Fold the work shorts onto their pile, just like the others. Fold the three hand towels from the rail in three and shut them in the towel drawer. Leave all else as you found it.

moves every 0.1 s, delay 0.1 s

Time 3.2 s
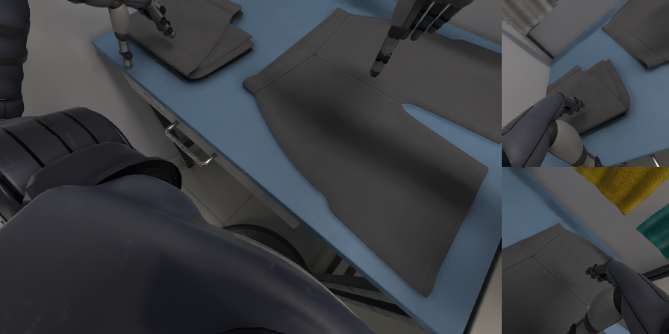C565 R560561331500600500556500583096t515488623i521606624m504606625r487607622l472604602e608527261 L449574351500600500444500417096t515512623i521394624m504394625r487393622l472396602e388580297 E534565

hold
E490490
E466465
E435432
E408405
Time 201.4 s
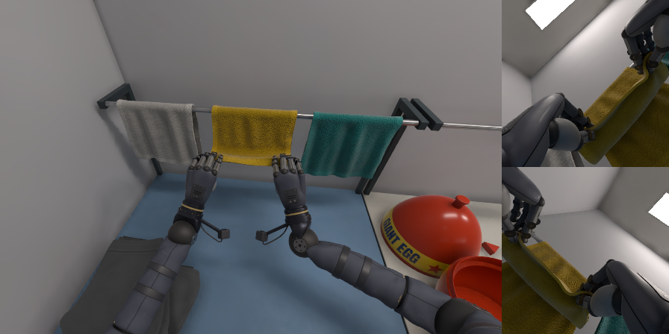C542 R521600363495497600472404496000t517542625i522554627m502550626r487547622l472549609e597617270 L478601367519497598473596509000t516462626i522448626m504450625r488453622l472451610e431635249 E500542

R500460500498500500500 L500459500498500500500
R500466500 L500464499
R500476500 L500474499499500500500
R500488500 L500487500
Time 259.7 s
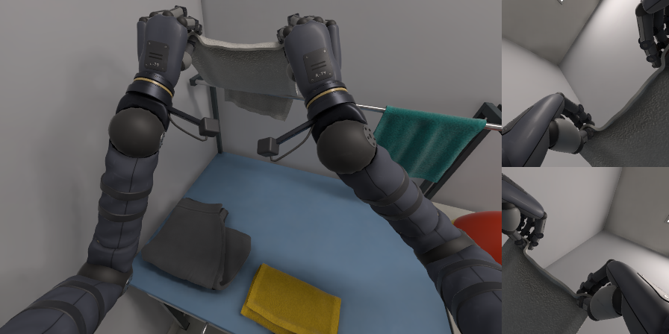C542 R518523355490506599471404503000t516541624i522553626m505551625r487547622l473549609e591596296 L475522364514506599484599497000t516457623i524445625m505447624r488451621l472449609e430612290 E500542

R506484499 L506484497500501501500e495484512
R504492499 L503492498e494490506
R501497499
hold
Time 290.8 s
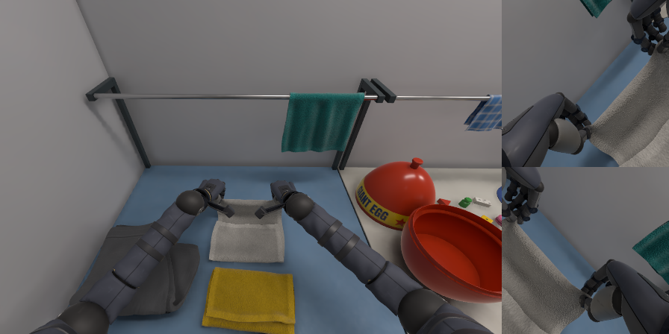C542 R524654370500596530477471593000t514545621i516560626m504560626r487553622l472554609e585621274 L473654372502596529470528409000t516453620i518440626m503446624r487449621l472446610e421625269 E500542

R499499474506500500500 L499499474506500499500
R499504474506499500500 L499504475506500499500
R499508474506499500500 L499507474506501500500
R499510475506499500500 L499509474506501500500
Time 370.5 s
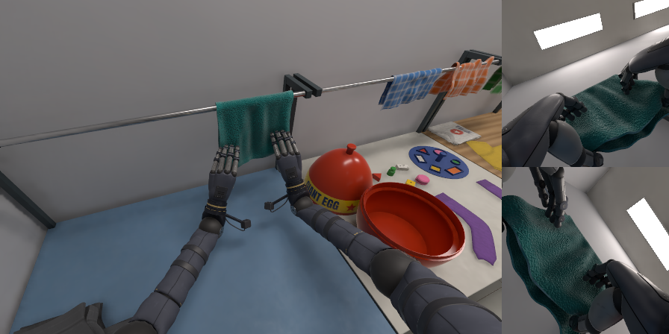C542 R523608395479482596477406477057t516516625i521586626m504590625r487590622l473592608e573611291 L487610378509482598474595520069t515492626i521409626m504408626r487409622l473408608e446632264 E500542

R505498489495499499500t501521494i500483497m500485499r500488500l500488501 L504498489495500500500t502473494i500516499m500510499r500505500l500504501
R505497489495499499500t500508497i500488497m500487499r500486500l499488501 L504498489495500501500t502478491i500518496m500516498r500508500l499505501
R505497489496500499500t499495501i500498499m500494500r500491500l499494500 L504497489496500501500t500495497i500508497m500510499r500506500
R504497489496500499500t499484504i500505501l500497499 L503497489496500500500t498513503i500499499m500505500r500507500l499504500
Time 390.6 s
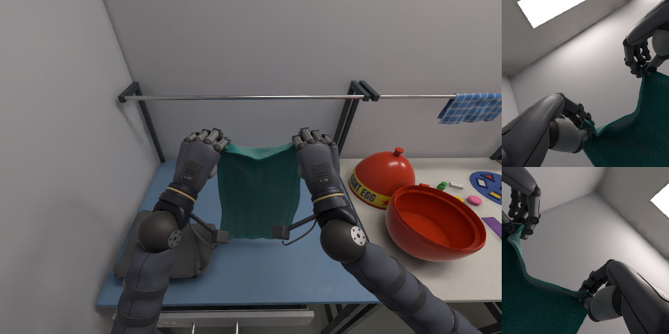C542 R529574348495524597478405523000t514545621i520558625m504556624r487552622l473554609e599622258 L485574348523524594468593484000t517456622i524444625m504446624r488450622l473448610e441637244 E500542

hold
hold
hold
hold
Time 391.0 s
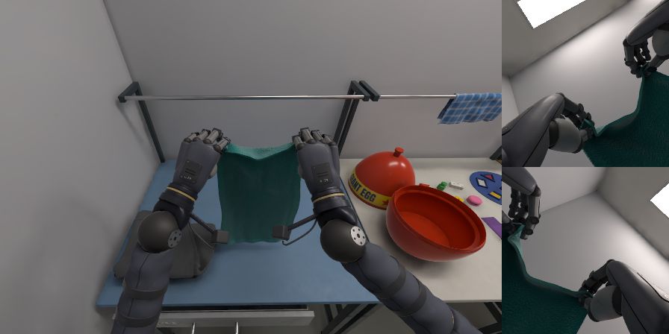C542 R529574348495524597478405523000t514545621i520558625m504556624r487552622l473554609e599622258 L485574348523524594468593484000t517456622i524444625m504446624r488450622l473448610e441637244 E500542

hold
hold
hold
hold
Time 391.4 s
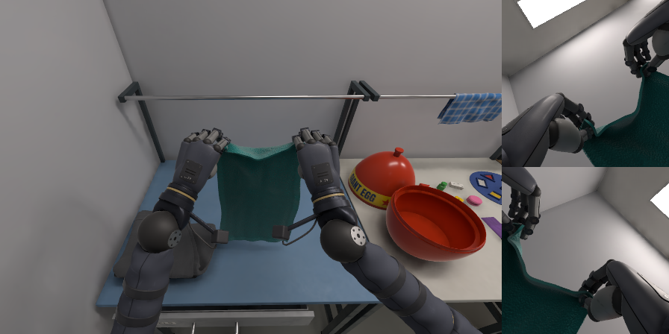C542 R529574348495524597478405523000t514545621i520558625m504556624r487552622l473554609e599622258 L485574348523524594468593484000t517456622i524444625m504446624r488450622l473448610e441637244 E500542

hold
hold
hold
hold
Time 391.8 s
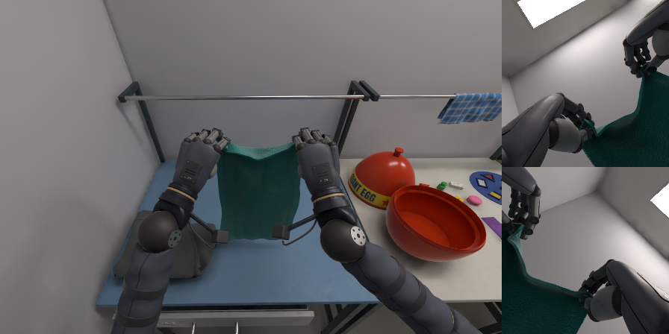C542 R529574348495524597478405523000t514545621i520558625m504556624r487552622l473554609e599622258 L485574348523524594468593484000t517456622i524444625m504446624r488450622l473448610e441637244 E500542

hold
hold
hold
hold
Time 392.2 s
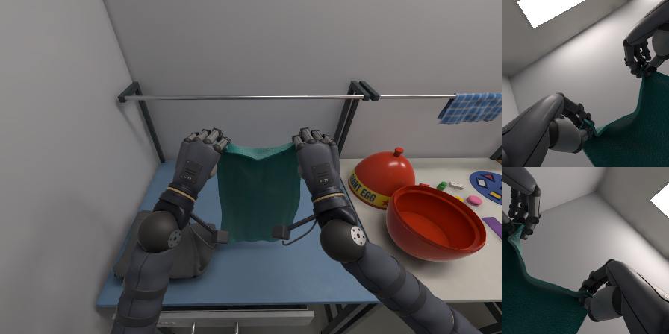C542 R529574348495524597478405523000t514545621i520558625m504556624r487552622l473554609e599622258 L485574348523524594468593484000t517456622i524444625m504446624r488450622l473448610e441637244 E500542

hold
hold
hold
hold
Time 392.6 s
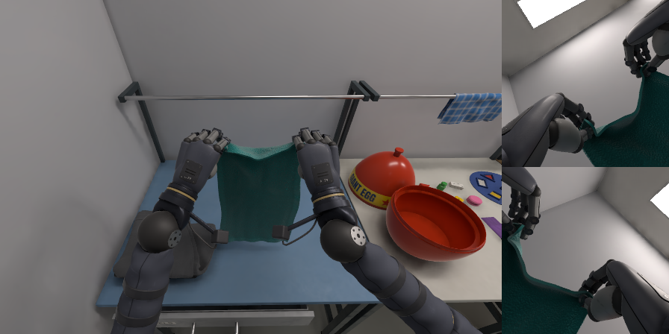C542 R529574348495524597478405523000t514545621i520558625m504556624r487552622l473554609e599622258 L485574348523524594468593484000t517456622i524444625m504446624r488450622l473448610e441637244 E500542

hold
hold
hold
hold
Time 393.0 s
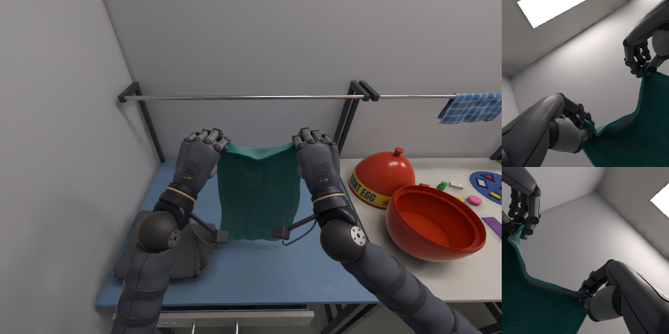C542 R529574348495524597478405523000t514545621i520558625m504556624r487552622l473554609e599622258 L485574348523524594468593484000t517456622i524444625m504446624r488450622l473448610e441637244 E500542

hold
hold
hold
hold
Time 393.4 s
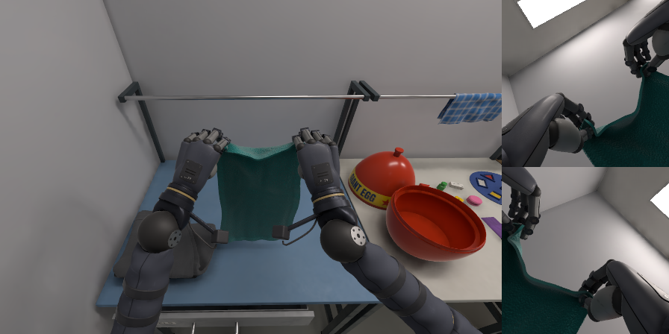C542 R529574348495524597478405523000t514545621i520558625m504556624r487552622l473554609e599622258 L485574348523524594468593484000t517456622i524444625m504446624r488450622l473448610e441637244 E500542

hold
hold
hold
hold
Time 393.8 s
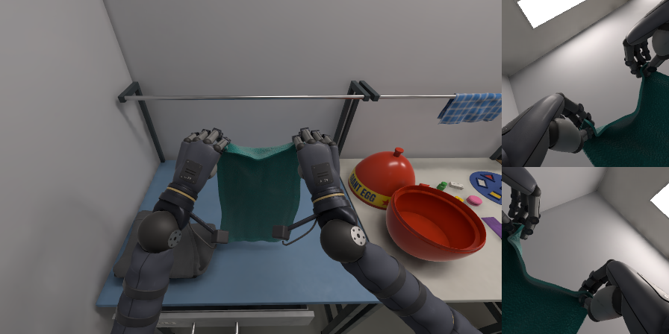C542 R529574348495524597478405523000t514545621i520558625m504556624r487552622l473554609e599622258 L485574348523524594468593484000t517456622i524444625m504446624r488450622l473448610e441637244 E500542

hold
hold
hold
hold
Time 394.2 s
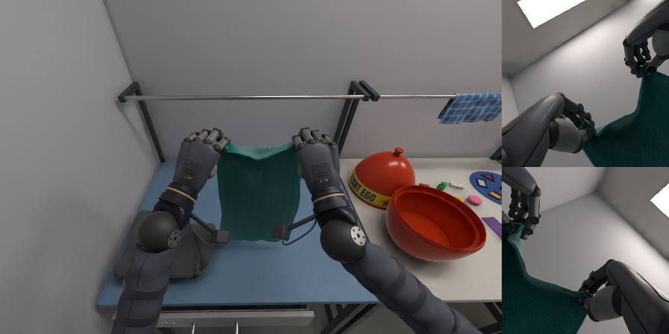C542 R529574348495524597478405523000t514545621i520558625m504556624r487552622l473554609e599622258 L485574348523524594468593484000t517456622i524444625m504446624r488450622l473448610e441637244 E500542

hold
hold
hold
hold
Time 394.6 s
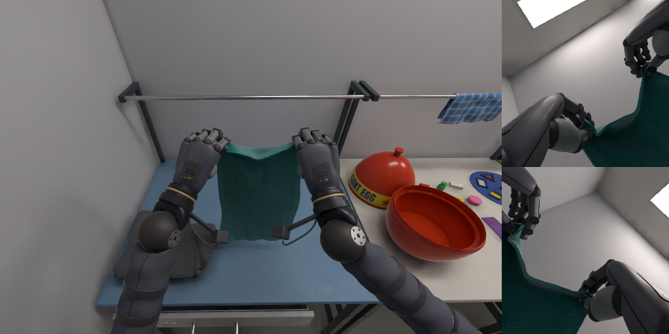C542 R529574348495524597478405523000t514545621i520558625m504556624r487552622l473554609e599622258 L485574348523524594468593484000t517456622i524444625m504446624r488450622l473448610e441637244 E500542

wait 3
R500500500 L500500500
R501500504 L501500504
R502501509 L502501509
R504502514499499499500 L502502514499499500500
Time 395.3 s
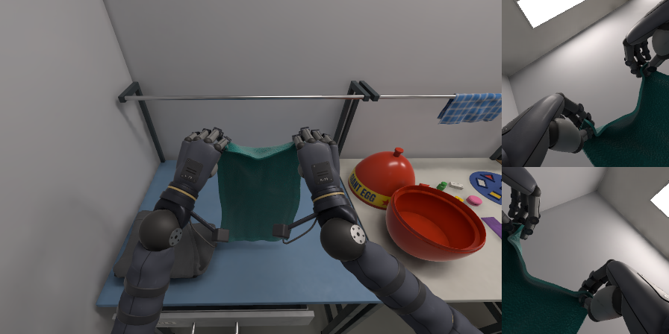C542 R529574350495524597478405522000t514545621i520558625m504556624r487552622l473554609e599622259 L485574350523524594468593484000t517456622i524444625m504446624r488450622l473448610e441637245 E500542

R505503518499498499500 L503503518
R506503520499498499500 L504503520499498501500
R505503520499499499500 L504503521499498501500
R505503520499499499500 L503503521499498500500
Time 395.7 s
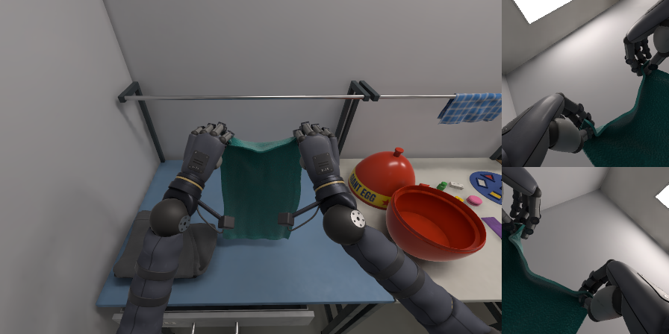C542 R531576357493526596476406523000t514545621i520558625m504556624r487552622l473554609e600620261 L486576357521525594468593482000t517456622i524444625m504446624r488450622l473448610e444636250 E500542

R505503520499498499500 L503503521499498500500
R506502520499498498500e506491510 L503503521498499500500
R506503521e505491511 L503503521498499500500
R505503521499499499500e502493510 L503503521499498501500
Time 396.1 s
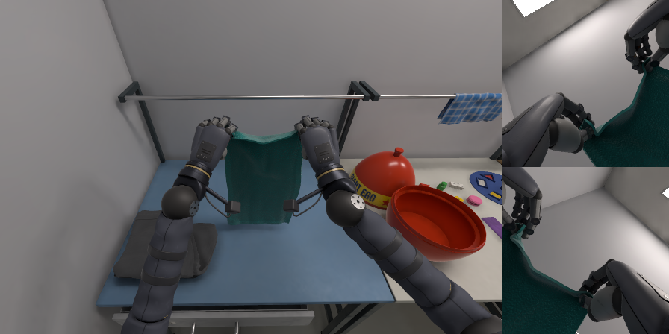C542 R533577367491528596473407524000t514545621i520558625m504555624r487552622l473554609e601617265 L488577367519528594468593479000t517456622i524444625m504446624r488450622l473448610e447634257 E500542

R505503520499498499500 L503503521e501494515
R505503520499498499500 L504503520499499500500e500494516
R505503520499499499500 L503503520499498500500e501493516
R505503519499499499500 L503503520499498500500e500493515
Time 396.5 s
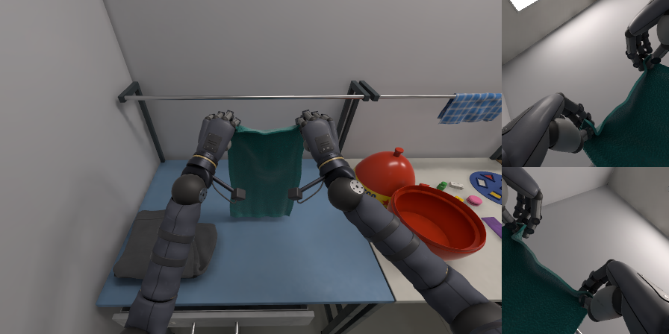C542 R536579376489529595471408525000t514545621i520558625m504555624r487552622l473554609e602614270 L489579376517529594468592477000t517456622i524444625m504446624r488450622l473448610e448632264 E500542

R505502518499499499500 L504503519499499500500e500493514
R504502515499499499500 L503502515499499500500e500494512
R502502509499499499500 L502501510
R501503500 L500503501498500501500
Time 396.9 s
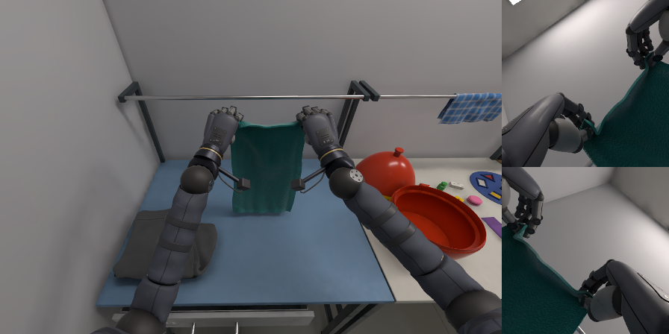C542 R537580383489531594469408526000t514545621i520558625m504555624r487552622l473554609e601612273 L490580384515531594468592475000t517456622i524444625m504446624r488450622l473448610e448629270 E500542

R500504492498500499500 L500504492497500501500
R500506487496500499500 L499506486496500501500
R500508484495500500500 L500508483496500501500
R500511481494500500500 L500510481495500501500
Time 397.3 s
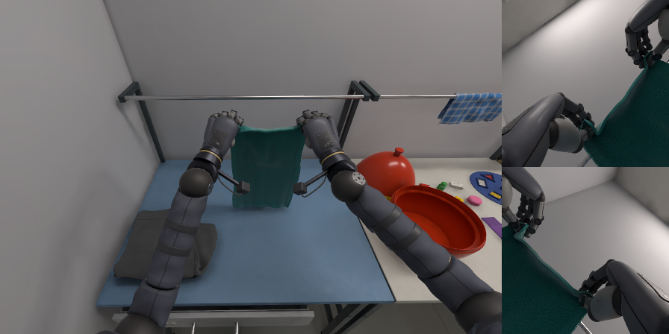C542 R538583380489535593468410530000t514545621i520558625m504555624r487552622l473554609e604611272 L490583381515535592467590471000t517456622i524444625m504446624r488450622l473448610e448630268 E500542

R499513479494500499500 L500512480494500501500
R499514477493500499500 L500514477493500501500
R499516476492500499500 L499516475493500501500e497508479
R500517476493500499500 L499518476493500501500e488507481
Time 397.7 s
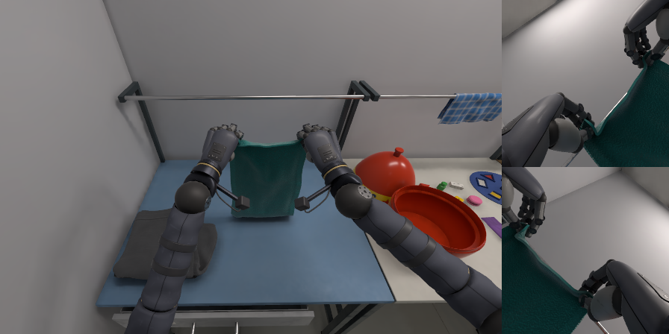C542 R537589370489544589468414539000t514545621i520558625m504555624r487552622l473554609e609609267 L490589371514544589466586463000t517456622i524444625m504446624r488450622l473448610e448633260 E500542

R499518476494500499500 L499519477493500501500e481505484
R499520477493500499500 L500520477493500501500e478504485
R499521478493500499500 L499521478493500501500e477502486
R499521479494500499500 L499521479493500501500e477501487
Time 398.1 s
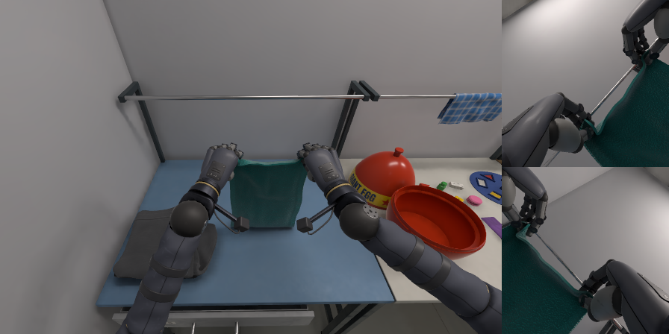C542 R537598360490553584467419548000t514545621i520558625m504555624r487552622l473554609e614609261 L490598360513553584465581454000t517456622i525444625m504446624r488450622l473448610e441635253 E500542

R500521479494500499500 L500522479494500501500e477500487
R500522479493500499500 L500522479494500501500e476499488
R499523479493500499500 L500522479493500501500i495518492e482499486
R499523479494500499500 L500523479493500501500e490501482
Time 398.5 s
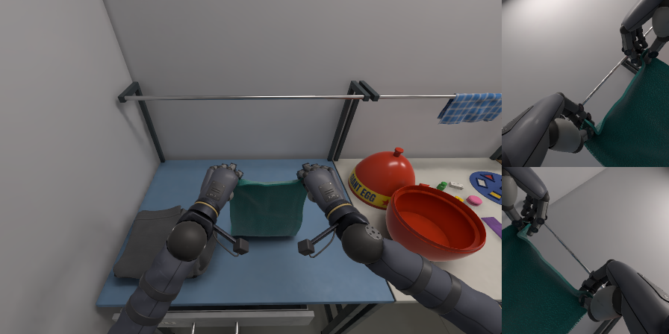C542 R537608350491561578466424555000t514545621i520558625m504555624r487552622l473554609e616609255 L490608351512561578464576446000t517456622i524444625m504446624r488450622l473448610e431636247 E500542

R500523479494500499500 L500523479494500501500i497519492
R500523479493500499500e506498488 L500522479494500501500t505473485e501503476
R500522479493500499500e505497489 L500522479493500501500e503502475
R499522479493500499500e504499488 L500522479493500502500t503472485e501501477
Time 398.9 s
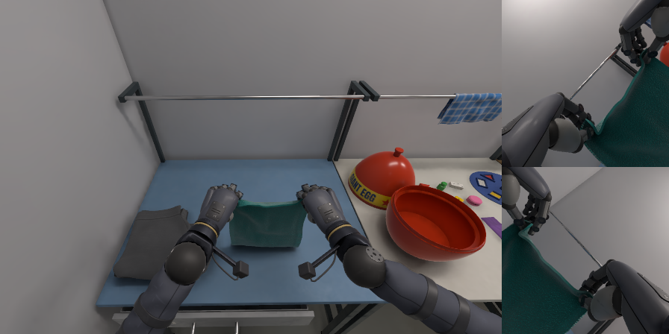C542 R537619340492569572465430563000t514545621i520558625m504555624r487552622l473554609e618609249 L490619341511569572463570439000t517455622i525445625m504446625r488450622l473448610e429636237 E500542

R499522479493500500500e503500488 L500522479493500502500e499500478
R499522479493500499500 L499522479493500501500m500508496
R499522479493500499500 L499522479493500501500
R500522479493500499500 L500522479493500501500
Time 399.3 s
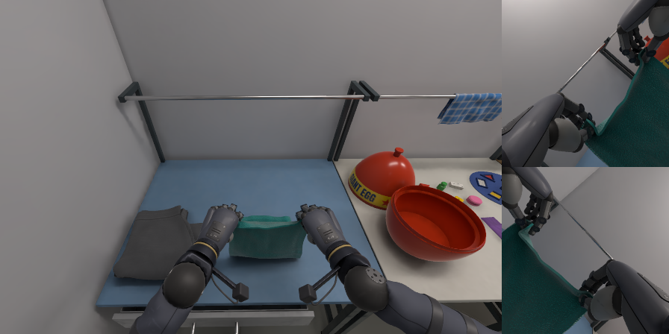C542 R537629331492576564464438569000t514545621i520558625m504555624r487552622l473554609e620609243 L490629332510576564461562432000t517455623i526445625m504446624r488450622l473448610e429636227 E500542

R500522479493500499500 L500522480493500501500
R499522480492499499500 L500522480493500501500
R499522480492499499500 L500522479492500501500
R499522479493500499500t505525487 L499522479492500501500
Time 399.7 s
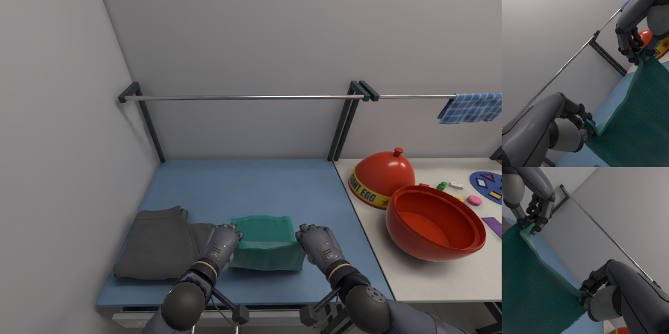C542 R536639321493583555463446576000t514545621i520558625m504555624r487552622l473554609e621609238 L490639322509583555461554426000t517455623i526445625m503447624r488450622l473448610e428635218 E500542

R499522479493500499500 L499522479493500502500
R499520481493500499500i500481492e501499494 L500521480494500502500
R500518483494500499500e501499495 L500519483494500501500
R500516486495500499500m500492497r500499500e501500495 L500516486494500501500
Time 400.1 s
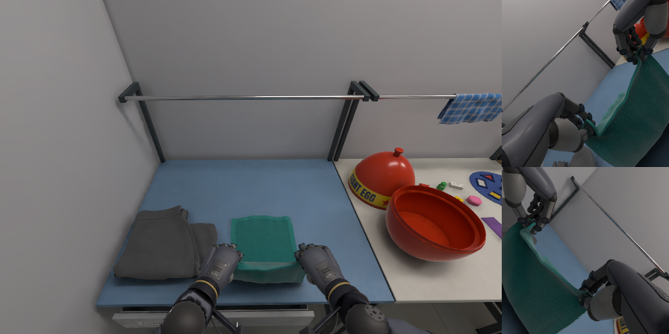C542 R536649312494588547462455581000t515546621i521558625m504556624r487552622l473554609e621609234 L489649313507588547460545421000t517455623i526445625m503447624r488450622l473448610e427633210 E500542

R500514488495500500500l500499500e500500495 L500514488495500501500
R500511490496500500500e500500496 L500511490497500500500
R500508492t504525486e500500497 L500508492498500500500
R500504495499500500500 L499504496
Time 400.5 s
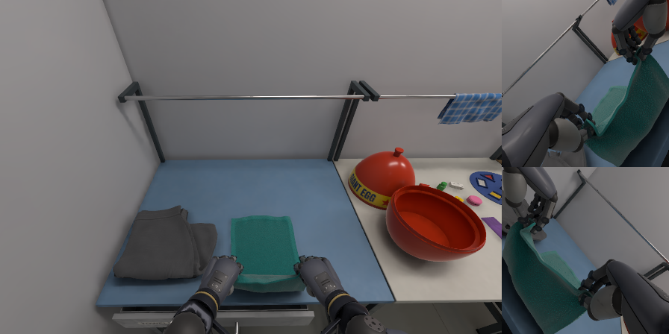C542 R536654307495591541462460583000t516546621i522558625m503555624r487552622l473553609e621609232 L489654307506591541459540418000t517455623i526445625m503447624r488450622l473448610e427632206 E500542

L500501499499500500500
hold
hold
R500500500
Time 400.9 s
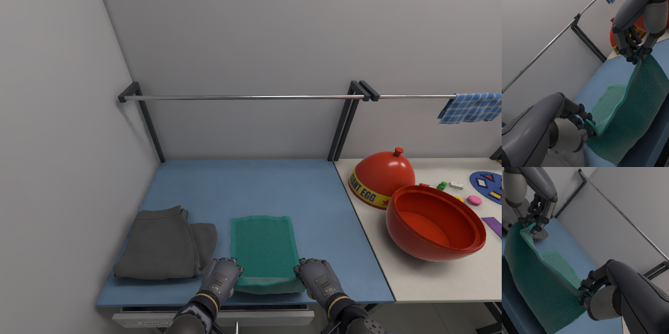C542 R536655306494591540462461584000t516546621i522558625m503555624r487552622l473553609e621609231 L489655307506591540459539417000t517455623i526445625m503447624r488450622l473448610e427632205 E500542

hold
R500500501498500499500 L499500501498500500500
R500501503494499499500 L500501502495500501500
R499502506490498499500 L500503504491500502500
R500503509487497498500 L500506505486499502500
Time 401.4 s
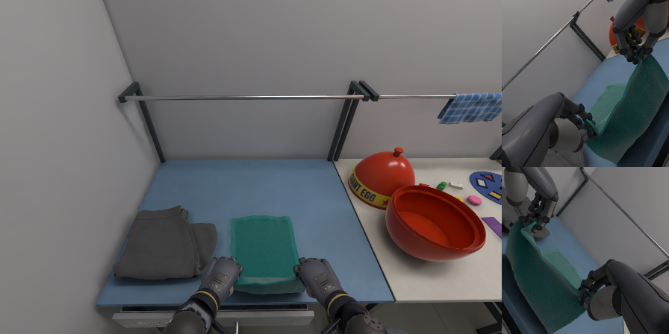C542 R536655307495593537461464585000t516546621i522558625m503555624r487552622l473553609e621608234 L489655307506593537459536416000t517455623i526445625m503447624r488450622l473448610e427632207 E500542

R500504512484497497500 L501508507483499502500
R500506514483497497500 L501509509482500503500e506508538
R500508515482496497500 L500510511482500503500e500506545
R500509516482496497500 L500511513482500502500e501504545
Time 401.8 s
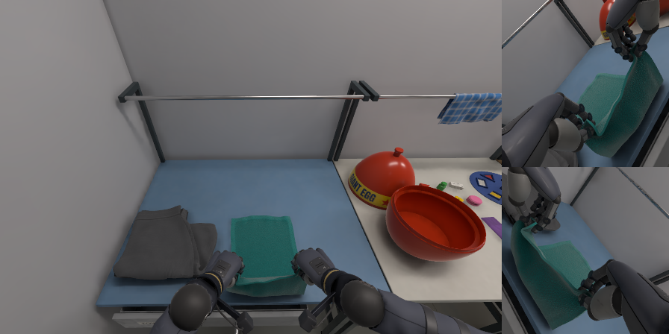C542 R536658310498599515456486589000t516546621i522558625m503555624r487552622l473553609e621607246 L489659309502599514459514410000t517455623i526445625m503447624r488450622l473448610e429636220 E500542

R499511519482497497500 L500513516482500502500e504501545
R499514522482498497500 L501514520482501502500e503497548
R499516524481499498500 L501515523482502502500e499493552
R500519525481499498500m501493497 L500517525482501502500e498490552
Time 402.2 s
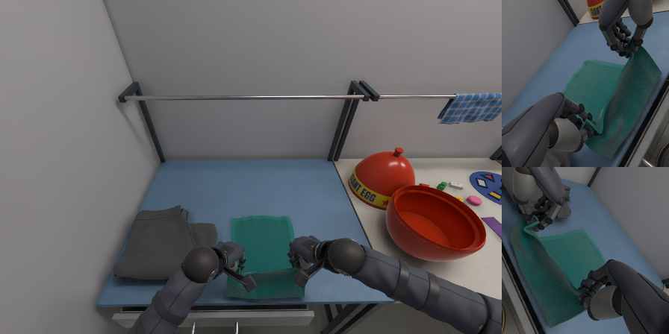C542 R537663318503599488452512587000t516546621i522558625m503555624r487552622l473553609e616606261 L490665315499599486458487410000t517455623i526445625m503447624r488450622l473448610e430636241 E500542

R500522524482499498500 L500520524482501501500e501488548
R499524521483500498500 L500523521482500500500e502485543
R500527518483501498500 L500526518483499500500e502484540
R500530516483502498500 L500528516484498500500e509486533
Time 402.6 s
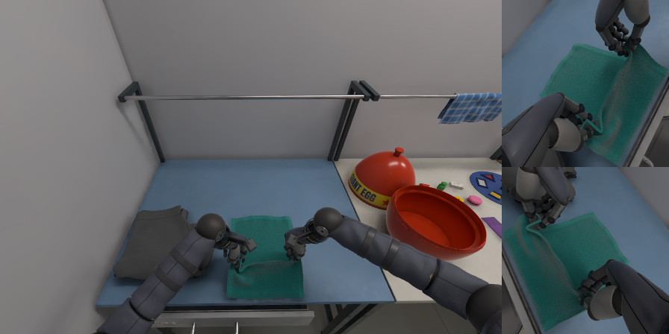C542 R536672327506592460452537579000t516546621i522558625m504555624r487552622l473553609e605608274 L490673324496591459457462418000t517455623i526445625m503447624r488450622l473448610e431631262 E500542

R500529513485502499500 L499527512486497500500e515490524
R501523510489502499500 L500522508489498500500
R501515505494501499500 L500514504493499500500
R501506501 L500506501
